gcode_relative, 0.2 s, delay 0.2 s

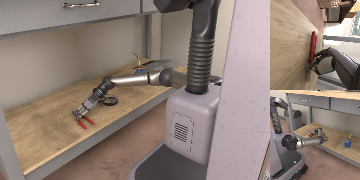R 614 31 21, 57 31 -76, -40 91 7, 19, tips 15 34 102, 14 80 105, 4 52 103, -10 61 102. Camera -202 554 592, 60 -67 -43, -75 -66 -2

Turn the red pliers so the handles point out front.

G91 G1 X0.0 Y0.0 Z0.0 A0.0 B0.0 C0.0 S0.0
M100 (thumb) -0.7 -4.6 2.4
M100 (index) -0.4 3.4 0.6
M100 (middle) 0.0 0.8 1.0
